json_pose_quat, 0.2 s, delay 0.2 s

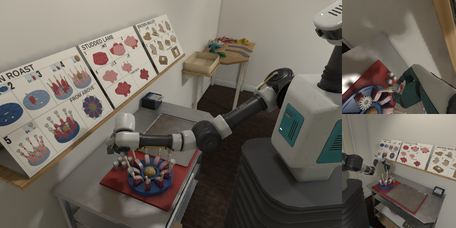R 618 -248 192, -32 -19 -93, 85 -50 -19, 13, tips 15 26 124, 15 63 126, 7 44 63, -10 42 56, -22 42 51. Base. Camera 507 515 884, -11 -83 -54, -99 11 3
{"arm": {"position": [0.618, -0.248, 0.192], "rotation": [0.001, -0.844, -0.501, 0.190], "gripper": 0.013, "thumb": [0.015, 0.026, 0.124], "index": [0.015, 0.063, 0.126], "middle": [0.007, 0.044, 0.063], "ring": [-0.010, 0.042, 0.056], "little": [-0.022, 0.042, 0.051]}, "base": [0.000, 0.000, 0.000]}

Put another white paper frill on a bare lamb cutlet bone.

{"arm": {"position": [0.616, -0.250, 0.188], "rotation": [0.001, -0.844, -0.501, 0.192], "gripper": 0.000, "thumb": [0.016, 0.036, 0.122], "index": [0.016, 0.054, 0.123], "middle": [0.006, 0.045, 0.063], "ring": [-0.010, 0.043, 0.056], "little": [-0.021, 0.041, 0.052]}}
